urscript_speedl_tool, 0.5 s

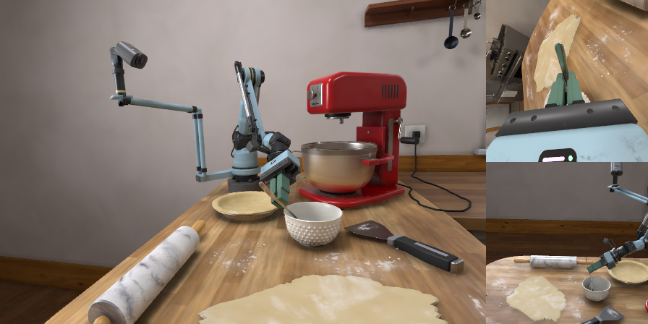R 75 189 589, -13 53 -84, -70 55 46, 9. Camera 299, -1 16 99, 100 5 0

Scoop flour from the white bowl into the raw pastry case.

speedl(in_tool([-0.031, 0.027, -0.051, -0.12, -0.06, 0.16]), a=5)
rq_move(255)
